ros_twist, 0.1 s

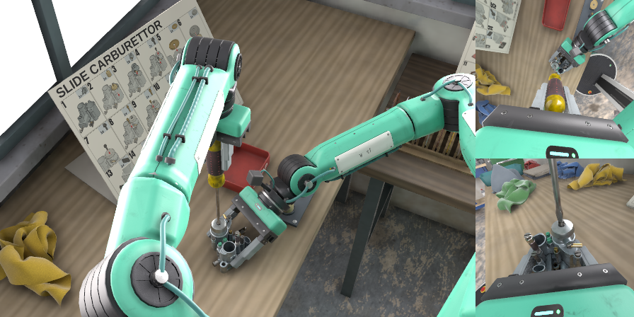R 561 -60 20, 26 85 -46, 96 -29 -1, 75. L 580 -66 277, -1 2 -100, -97 -26 0, 31. Base. Camera 139 433 1053, 40 -51 -76, -79 -61 -1

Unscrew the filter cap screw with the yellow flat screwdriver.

right_twist: {linear: {x: 0.000, y: 0.000, z: 0.000}, angular: {x: 0.00, y: 0.00, z: 0.00}}
right_gripper: {position: 0.065}
left_twist: {linear: {x: -0.001, y: 0.000, z: 0.004}, angular: {x: -0.01, y: -0.01, z: 1.83}}
left_gripper: {position: 0.000}
cmd_vel: {linear: {x: 0.000, y: 0.000}, angular: {z: 0.00}}
